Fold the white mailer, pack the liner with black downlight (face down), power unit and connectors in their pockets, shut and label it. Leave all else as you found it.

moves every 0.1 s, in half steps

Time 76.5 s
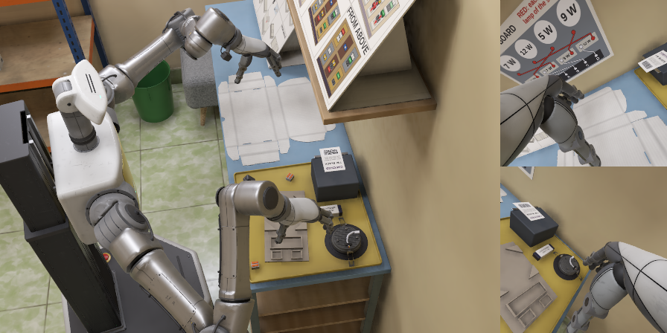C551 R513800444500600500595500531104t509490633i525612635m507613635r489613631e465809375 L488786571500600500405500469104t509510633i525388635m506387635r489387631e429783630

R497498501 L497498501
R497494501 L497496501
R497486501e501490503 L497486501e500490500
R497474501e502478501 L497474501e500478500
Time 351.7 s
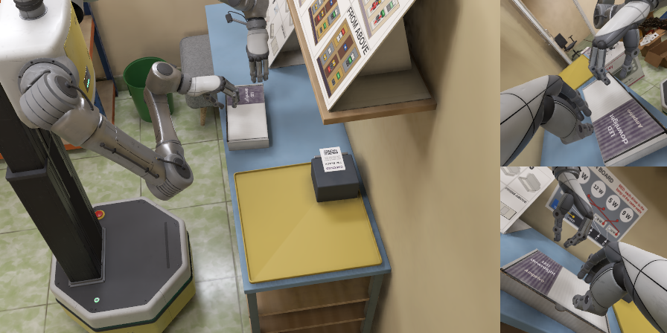C551 R462817579542591502590458505031t515528634i525574635m506575635r489574631e426801491 L484811604502599486490514599013t516464634i525434636m506434635r489434631e407757676

R507472487t500499500r500501500 L433470558508480503500t499504500i500496500m500496500r500496500
L446478545506484501500i500497500m500496500r500496500
L468488525m500497500r500497500
L489494507500496502500t500501500
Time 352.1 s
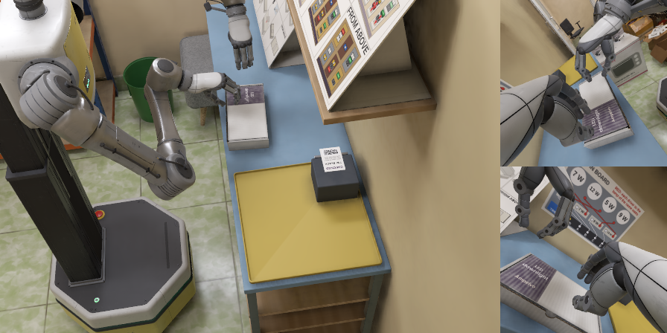C551 R463813577543590502590457505031t515527634i525574636m506574636r489575631e427800490 L472807614503600492478509597021t515468634i525430636m506430635r489429631e393750687

Lt500501500
hold
hold
hold
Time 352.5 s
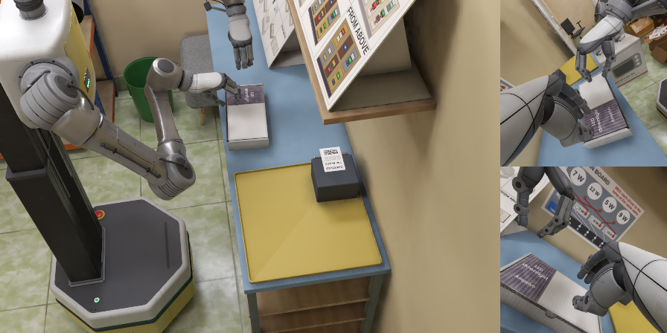C551 R464814577543590502590457505031t515527634i525574636m506574636r489575631e427801490 L473807614502600491477509597022t515469634i525430636m506430635r489429631e393750687

R496498500
R496498500
hold
L498498498
hold
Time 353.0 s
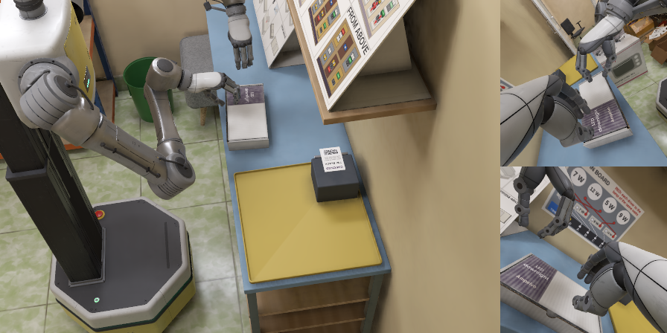C551 R463814578543590502590457505031t515527634i525574636m506574636r489575631e427801491 L472807614502600491477509597022t515469634i525430636m506430635r489429631e393750687

hold
R512496483485490507500
R529492465467478515500
R544490452454468522500e563448460
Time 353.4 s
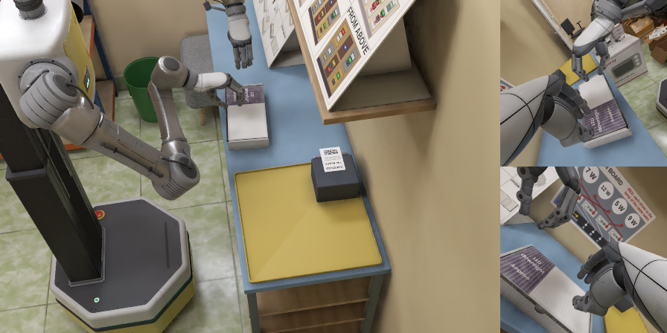C551 R467813573537593492592465521031t515527634i525574636m506574636r489575631e431798488 L472807614502600491477509597022t515469634i525430636m506430635r489429631e393750687

R553490443444462525500e570434457
R557488441440458528500e571424459
R555490441438458528500e567422466
R553492443438458528500e562420476
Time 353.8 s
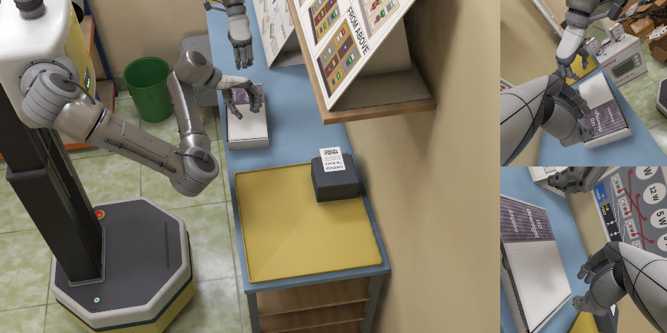C551 R479812560527587460583500556031t515527634i525574636m506574636r489575631e445783480 L472807614502600491477509597022t515469634i525430636m506430635r489429631e393750687

R555496447438458530500e557420485
R560498452440460530500
R560504456440460528500t500501500r500499500
R561508462440458528500
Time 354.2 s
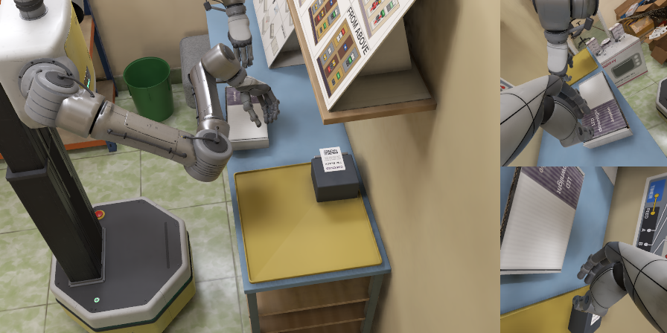C551 R492812550528567432560543568031t515527634i525574636m506574636r489575631e456767479 L472807614502600491477509597022t515469634i525430636m506430635r489429631e393750687

R561512466440458530500
R564516472440458530500 L498498498
R566518474438458528500
R566520478440456528500
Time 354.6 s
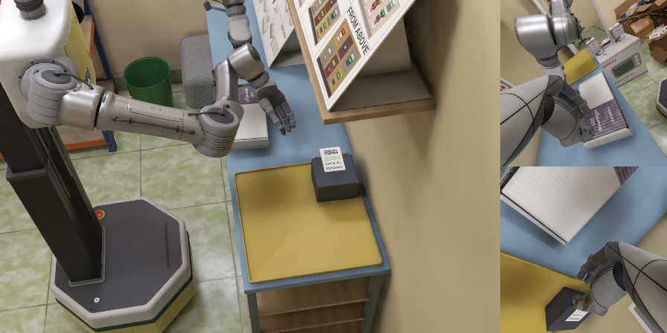C551 R505814544539542418532577555031t515528634i525574636m506574636r489574631e462756489 L472807614502600491477509597022t515469634i525430636m506430635r489429631e393750687

R567522482440456528500
R565524482442458525500
R561522482446462525500
R551516483456468522500
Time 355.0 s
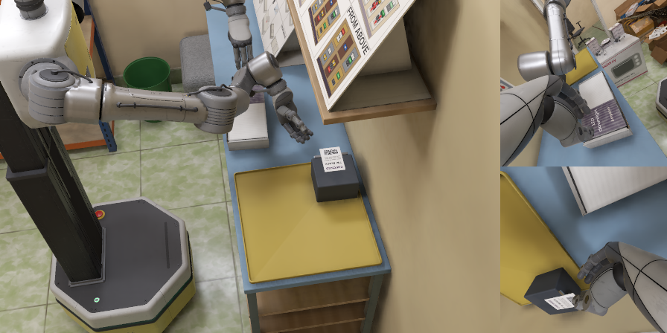C551 R522818541559513420501598517030t515528634i525574636m506574636r489574631e461752504 L472807614502600491477509597022t515469634i525430636m506430635r489429631e393750687

R537512487467474515500
R519506492481482508500
hold
hold
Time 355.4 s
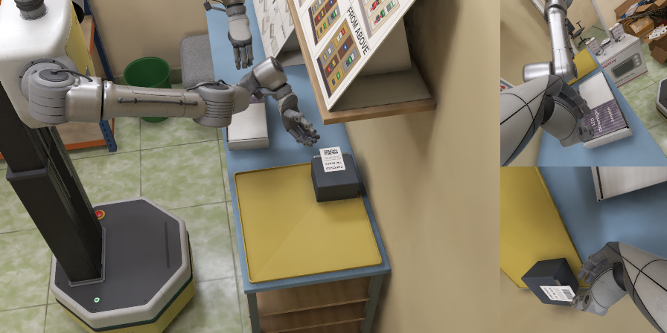C551 R526819540566507426495600505030t515528634i525574636m506574636r489574631e460753510 L472807614502600491477509597022t515469634i525430636m506430635r489429631e393750687

R496500498502500500500
R500500496t500501500i500498500m500498500r500499500
R509506485t500503499i500497499m500498499
R520510472t500501500i500498500m500498500
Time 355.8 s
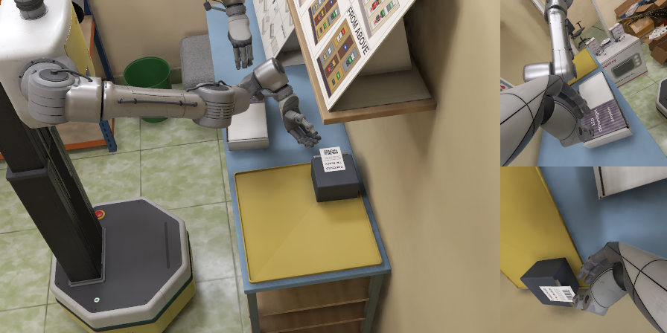C551 R527820539566507426495600505028t515529634i525572635m506573635r489574631e460753509 L472807614502600491477509597022t515469634i525430636m506430635r489429631e393750687

R531512461t500499500i500499500r500497500
R534510455t500503500i500497500m500499500r500496500
R530504457t500500501i500498500m500498500r500500501
R523500466t500503501i500498500m500497500r500498500
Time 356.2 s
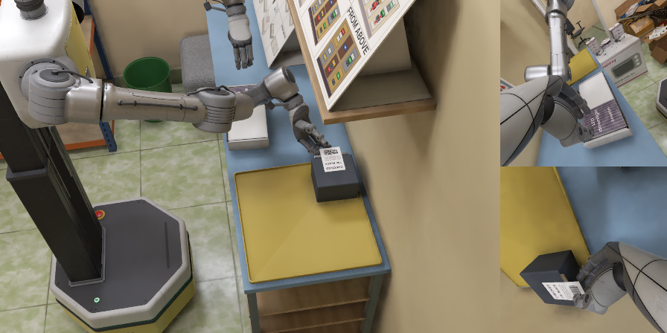C551 R535822531566507425495600505024t515530634i525570635m506571635r489571631e460755506 L472807614502600491477509597022t515469634i525430636m506430635r489429631e393750687

R512498481t500503500i500498500m500498500
Rt501510498i499494499m500496499
Rt500501500i500499500m500499500
Rt500500501i500499500m500499500r500499500
R498496496t500501501i500498501m500496501r500496500
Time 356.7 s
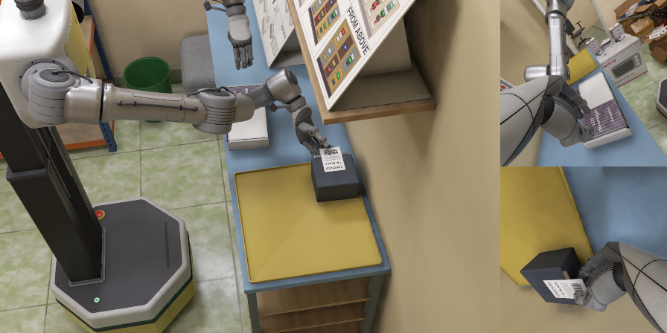C551 R536823529566507426495600505017t516534634i525567635m506568635r489569631e460755505 L472807614502600491477509597022t515469634i525430636m506430635r489429631e393750687

Rt500503499i500498500m500499500r500495500
Rt500502500i500499500m500499500r500500501
Rt500503500i500497500m500497500r500498500
R498496498t501504500i500495500m500495500r500495500
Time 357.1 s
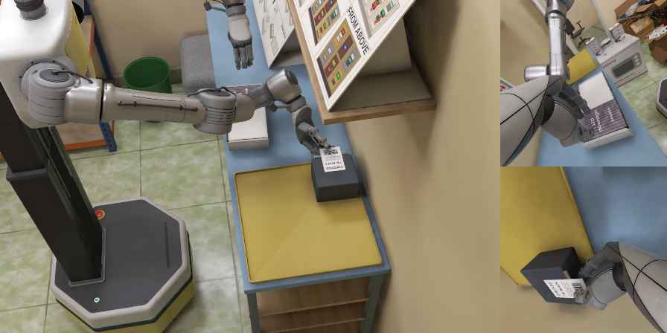C551 R536822529566507426495600505012t516537635i525564636m506565636r489566632e460755505 L472807614502600491477509597022t515469634i525430636m506430635r489429631e393750687

Rt501505500i500494500m500494500
Rt501505500i500494500m500494500r500495500
Rt501504500i500495500m500494500r500495500
Rt501504500r500495500
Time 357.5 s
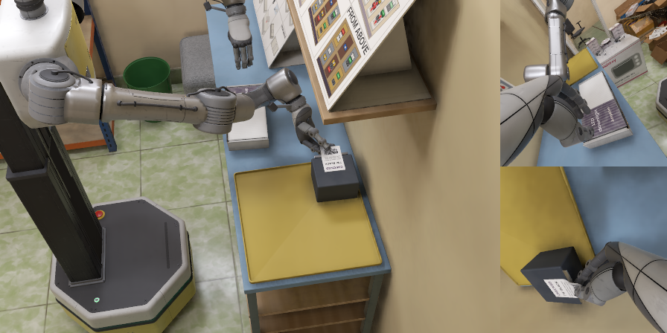C551 R536822529566507426495600505000t517542635i525557636m506558636r489559631e460754505 L472807614502600491477509597022t515469634i525430636m506430635r489429631e393750687

Rt500504499i500497499m500499499r500493500
Rt501509496i499494497m500499498
Rt501514494i498492496m500497497
Rt501513495m500496498
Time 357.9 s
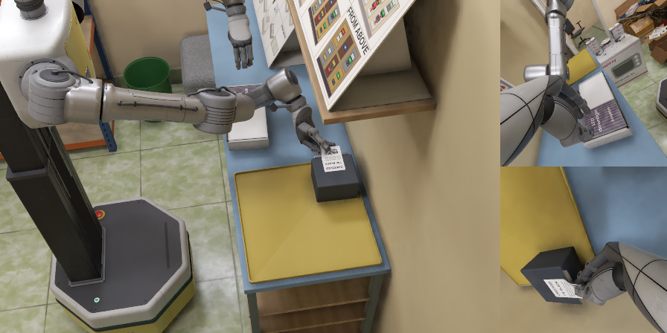C551 R536822529566507426495600505000t518544634i525556635m506557635r489553632e460754505 L472807614502600491477509597022t515469634i525430636m506430635r489429631e393750687

Rt501512496i498492497r500499500
Rt501511496
Rt501511496
Rt501511496
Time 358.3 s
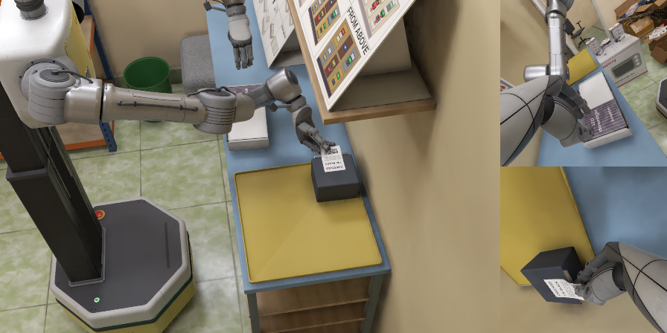C551 R536822529566507426495600505000t518545634i525556635m507557635r489551632e460754505 L472807614502600491477509597022t515469634i525430636m506430635r489429631e393750687

Rt501511496
Rt501511496
Rt500511496
R496496498t500511496
R496492502t500511496
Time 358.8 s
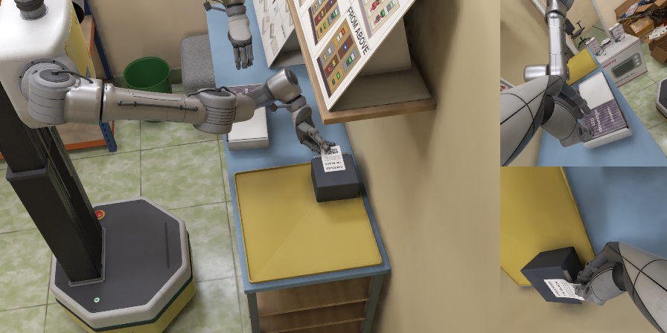C551 R536822529566507426495600505000t518545634i525556635m507557635r489551632e461754505 L472807614502600491477509597022t515469634i525430636m506430635r489429631e393750687

R495488509t500511496
R495482514t500511496
R494476523t500510496i498489495m499495497e500486526
R495474529t500510496i498491496
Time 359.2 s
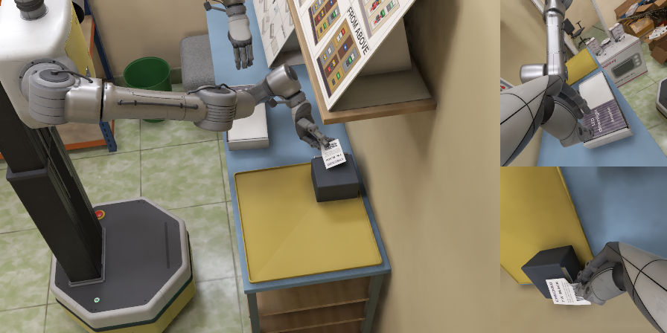C551 R536819532566507426495600505000t518546633i525556635m506556635r489551632e461752507 L472807614502600491477509597022t515469634i525430636m506430635r489429631e393750687

R495474535t500510496m500497499
R494474539t500508497i498493497m500498499
R494472539t499506498i499494498
R496480524t499506498m500498499
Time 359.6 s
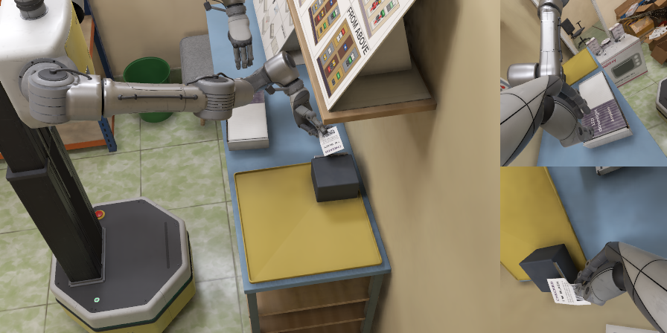C551 R535814541566507426495600505000t518545633i525556635m506556635r489551632e460750514 L472807614502600491477509597022t515469634i525430636m506430635r489429631e393750687

Rt499506498
Rt499507498
R498498496t499507498
Rt499507498
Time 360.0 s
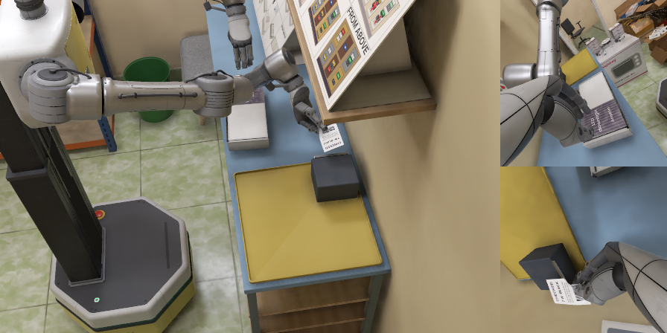C551 R535813542566507426495600505000t518545634i525556635m507557635r489551632e460750515 L472807614502600491477509597022t515469634i525430636m506430635r489429631e393750687

Rt499507498
R484496499500492502500t499507498
R462494503501480506500t499507497
R440492507501466510500t499507497
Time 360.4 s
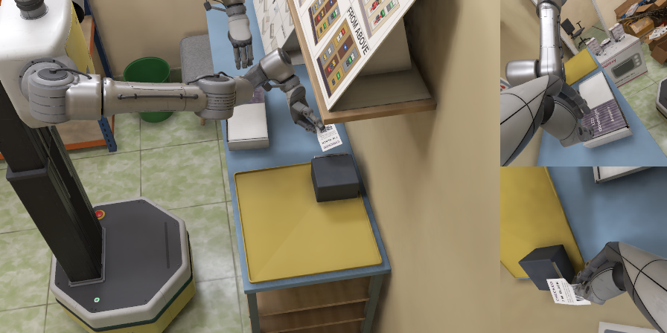C551 R532813543571509430493600505000t518545634i525556636m507557635r489551632e462748510 L472807614502600491477509597022t515469634i525430636m506430635r489429631e393750687

R423490509501454514500t499509497i498493497
R411488512499448516500t500510497i498492497m500497499
R407488515499448516500t500511496e512466433
R409488516499448516500t500511496
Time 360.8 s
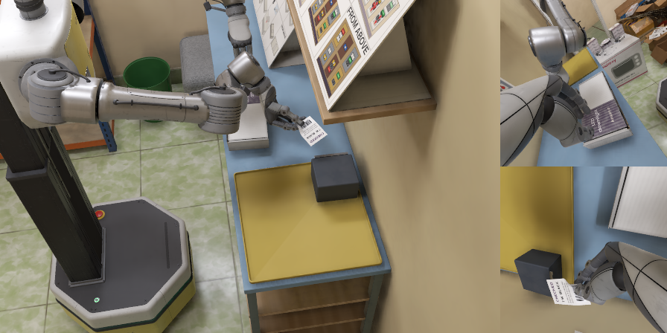C551 R518812546588516455483598501000t518545634i525556636m507557635r489551632e466742492 L472807614502600491477509597022t515469634i525430636m506430635r489429631e393750687

R413490520500446518500t499510496i498491496
R416492522500446518500t499510496
R418492526500446518500t499510496
R421494531500444518500t499510496i498492497
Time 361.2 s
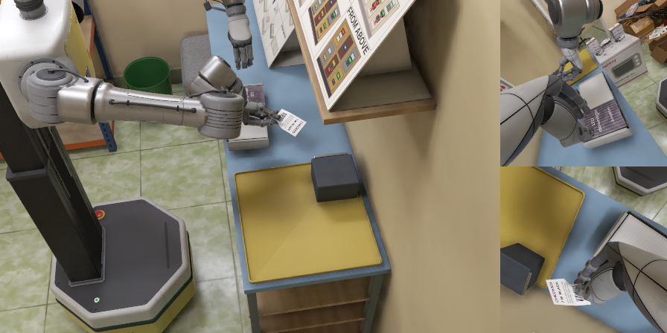C551 R500810552596528492472596492000t518545634i525556635m507556635r489551632e467736483 L472807614502600491477509597022t515469634i525430636m506430635r489429631e393750687

R421496539500444518500t499510496
R426496545501444516500t499510496
R428498547502444518500t499510496
R430500549502446518500t499510496
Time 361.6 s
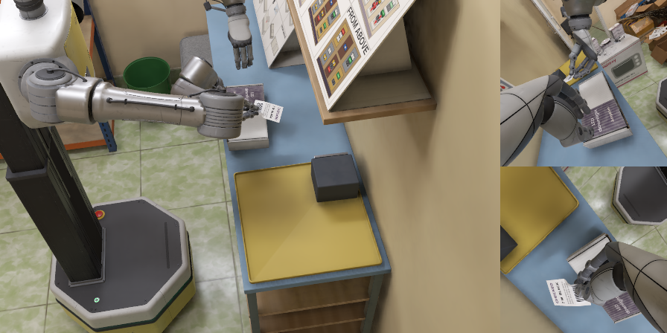C551 R482810563585540533465591478000t518545633i525556635m507556635r489551632e468732480 L472807614502600491477509597022t515469634i525430636m506430635r489429631e393750687

R434506550501450516500t499510496
R444518543501460512500t499510496
R461532532501478506500t499510496
R478532518500492502500t499510496
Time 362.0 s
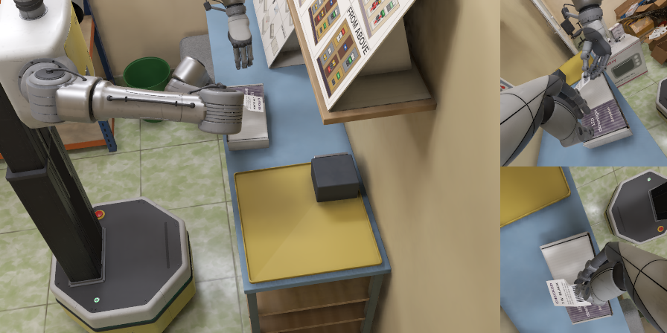C551 R470814572570547554465588469000t518545633i525556635m507556635r489551632e468732483 L472807614502600491477509597022t515469634i525430636m506430635r489429631e393750687

R489518507t499510496
Rt499510497
Rt499510497
Rt499511497
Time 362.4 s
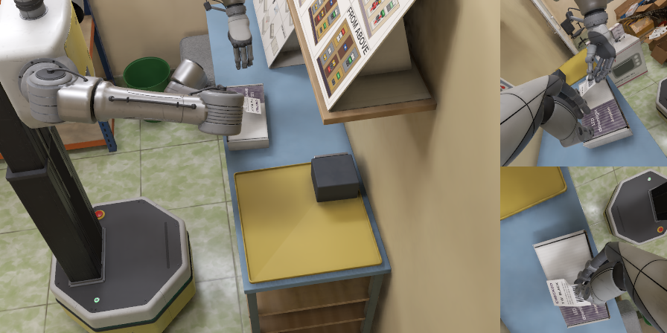C551 R468817573569547555465588468000t518545634i525556635m507556635r489551632e467735484 L472807614502600491477509597022t515469634i525430636m506430635r489429631e393750687

R498502498498500500500t499510496 L503502484502502500500
R498510498496500498500t499510496 L510508459502506500500
R500520498492502499500t499510496m499497498 L520512432504510500500
R500526498490502499500t499510496 L524516411504512500500
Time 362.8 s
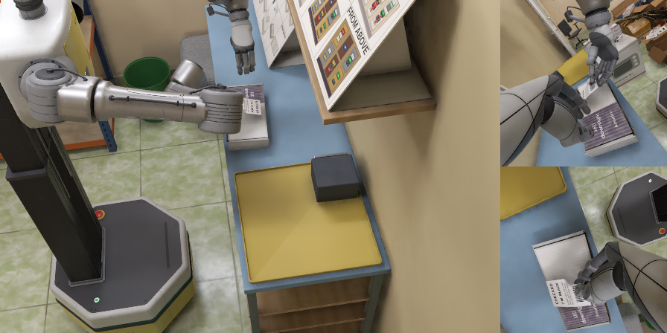C551 R468819574570548553466587466000t518545633i525556635m507556635r489551632e467736486 L475809607501600492481508598022t515469634i525430636m506430635r489429631e399753683

R498526498490502497500t499510496 L525518401504512500500
R496522500492502497500t499510497 L527520397504512500500
R496514500494502499500t499510497 L527522401506514497500e571520425
R498506498t499510497 L523528405504514498500e565520424
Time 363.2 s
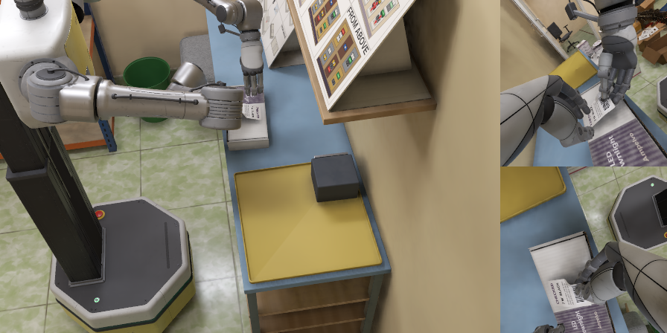C551 R468824574571550549467586461000t518545634i525556636m506556635r489551632e467738491 L482814587500600496491504599022t515469634i525430636m506430635r489429631e414759669

Rt499510496 L518538428504510500500e542524438
Rt499510496 L508552461e520530456
Rt498510496 L501550488e502526478
Rt498510496 L498534498e497518490
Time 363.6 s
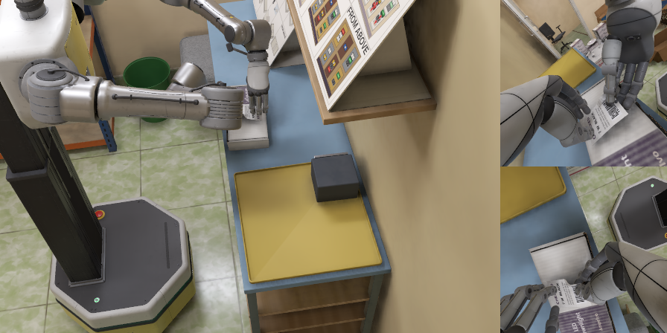C551 R469825573571550549467586460000t518545634i525556636m506556635r489551632e467738491 L485822577499600498495502600022t515469634i525430636m506430635r489429631e420764660

Rt498510496 L498520500
Rt498510496 L498516498
Rt498510496 L498516498
Rt498510496 L498514498
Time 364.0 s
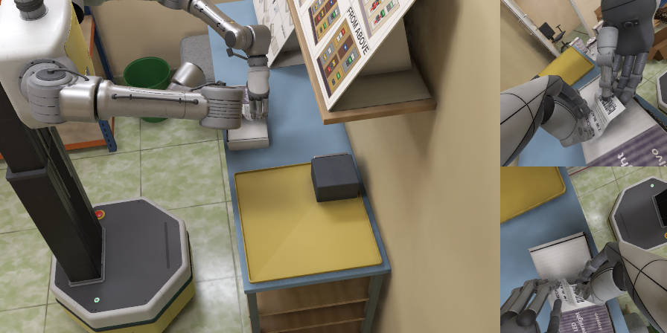C551 R468825573571550549467585460000t518545633i525556635m506556635r489551632e467738491 L485827577500600497495503600022t515469634i525430636m506430635r489429631e420766659

Rt498510496i498491496 L498510498
Rt498510496
Rt498510496
Rt498510496
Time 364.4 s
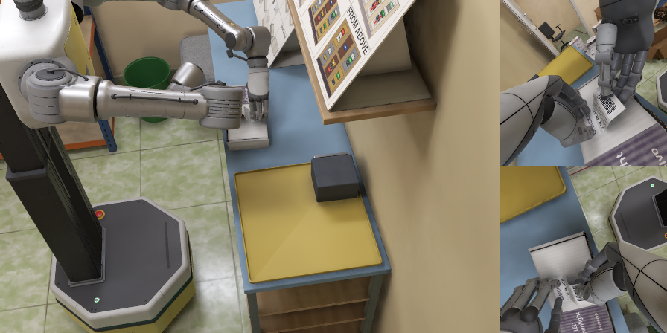C551 R469825574571550549467585460000t518545633i525556635m506556635r489551632e467738491 L485828577500600498495502600022t515468634i525430636m506430635r489429631e420766658

Rt498510496
Rt498510496m500498499
Rt498510497i498492497
Rt499505499i499496499m500499500 Lt500501501
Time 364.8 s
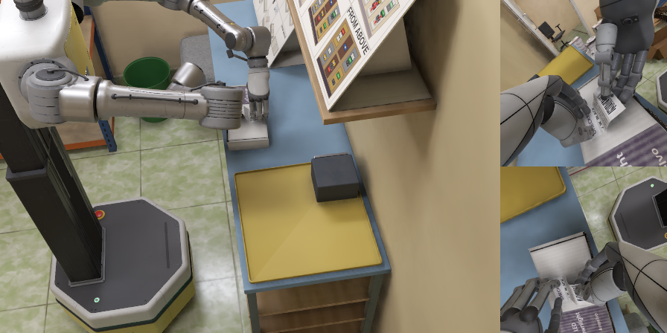C551 R469825574571551549467585460000t518545633i525555635m506556635r489551632e467738491 L485828577500600498495502600022t515468634i525430636m506430635r489429631e420766658

R498496498t500501500i500500499m500499500
Rt500499500i500501500m500500499r500501500 L496506500
R500494498m500501499 Lt500502500
R494494497t500501500i500498500m500499500r500499500
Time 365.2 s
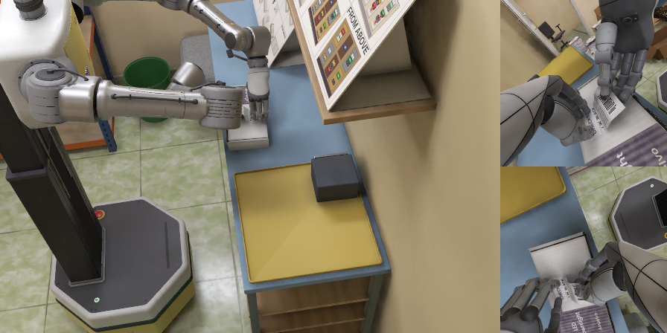C551 R468824574571550549467585460000t517544634i525557635m506557635r489552631e467738491 L485828577500600498495502600022t515468634i525430636m506430635r489429631e420766659

R488496497t500501499i500499499m500500501r500500501
R482498496t500497499i500501499m500503500r500503500
R478498496t499492500i500507499m500508500r500508500
R473496494t499497500i499500498m500503500r500504499
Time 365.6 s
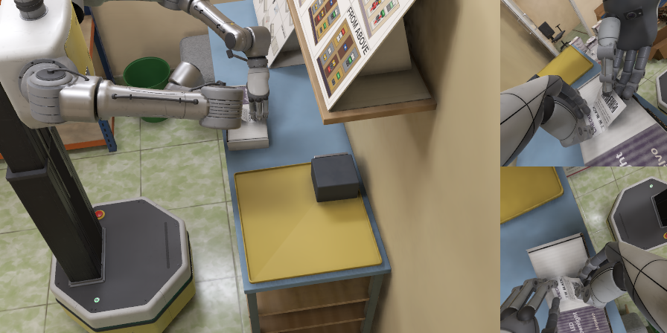C551 R467824573571550549467586460001t517543633i526562636m506558635r489553632e467738492 L484829577500600498495502600021t516467634i525430636m506430635r489429631e420766659

R473496494t499496501i498502498m500504501r500506500 Lt499504501
R473496494t499497500m500503500r500506500 Lt499506502
R467496495t499492500i498504498m500507500r500508499
R465494493t499495500i499501499m500504500r500508500
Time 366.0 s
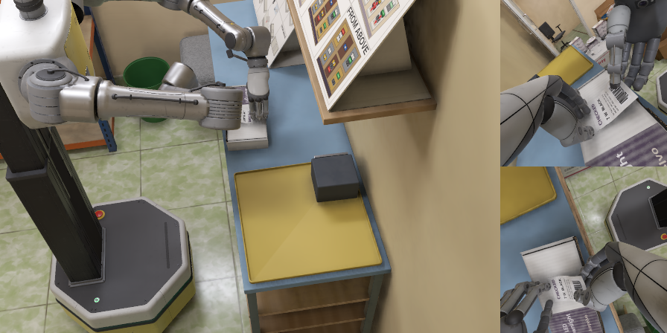C551 R462823572571550549467586460012t516537634i524566635m506564635r489562631e467739492 L484828577500600497495503600022t515468634i525430635m506430635r489429631e420766659

R467496495t499494501i500505500m500505501r500508500
R476498496t500498500i500504500m500503500
R488498497t500499500i500504500r500503500
Ri501502501
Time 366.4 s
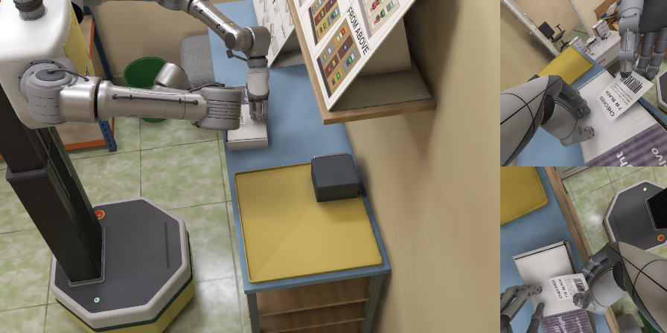C551 R456823571571550549467586460024t515531634i524571634m506570635r489570631e466740493 L484828577500600498495502600022t515468634i525430636m506430635r489429631e420766658

hold
hold
hold
Ri500499500 Lt499505500
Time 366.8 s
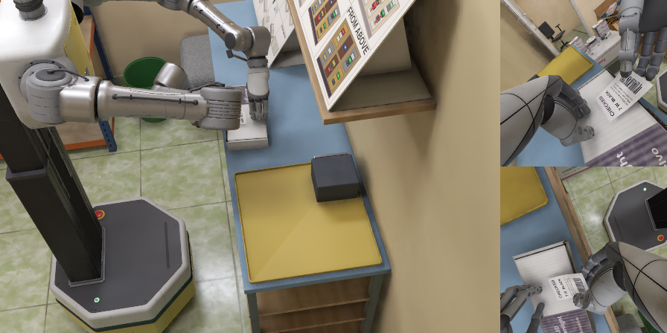C551 R456823571571550549467586460025t515531634i525573635m506570635r489571631e466740493 L484828577500600498495502600022t515468634i525430636m506430635r489429631e420766658

R502500500
hold
Ri500499501
R498498500i500499501 L498504500
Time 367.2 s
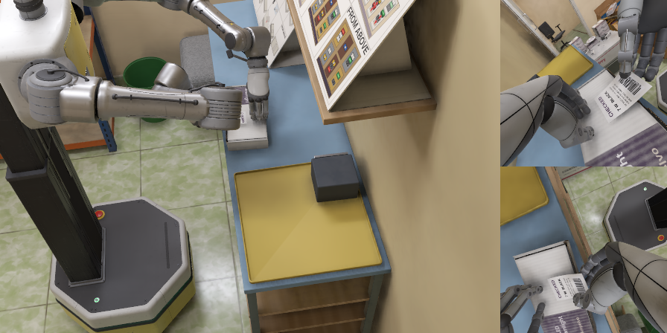C551 R456823571571550549467586460024t515531634i525572635m506570635r489571631e466740493 L484829577500600498495502600023t515469634i525430636m506430635r489429631e420766658

hold
Ri500499500 Lt499504501
Ri500499500 Lt499504502
L498502500
